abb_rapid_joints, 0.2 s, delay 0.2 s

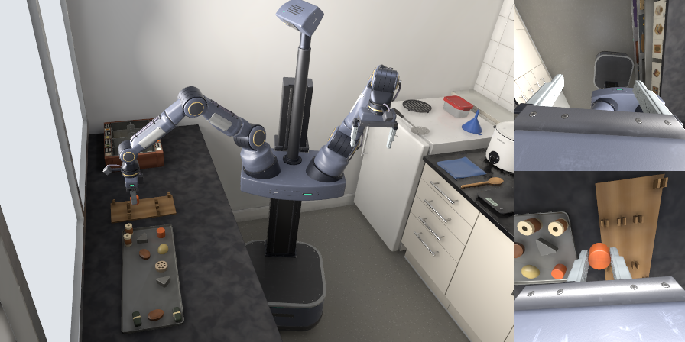R joints 42 35 -32 77 12 53 2, 285 -660 119, 0 -1 -100, -96 -28 0, 33. L joints -19 15 3 60 -21 111 15, 428 208 517, 0 0 -100, 0 -100 0, 110. Torso joints 563. Base. Camera 1723 -180 1248, -83 1 -56, -2 100 5
T_ROB_R: MoveAbsJ [42.2,35.4,-31.8,76.9,12.1,53.4,1.9], vmax, fine, tool0;
T_ROB_R: g_MoveTo 32.8;
T_ROB_L: MoveAbsJ [-18.7,15.3,3.0,60.3,-20.8,110.8,15.3], vmax, fine, tool0;
T_ROB_L: g_MoveTo 110.0;
Set_torso [563.1];
Set_base [0.0,0.0,0.0];

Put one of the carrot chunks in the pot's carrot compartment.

T_ROB_R: MoveAbsJ [55.4,28.4,-31.2,83.2,13.9,52.3,-13.9], vmax, fine, tool0;
T_ROB_R: g_MoveTo 31.6;
T_ROB_L: MoveAbsJ [-18.7,15.4,3.0,60.2,-20.8,110.8,15.3], vmax, fine, tool0;
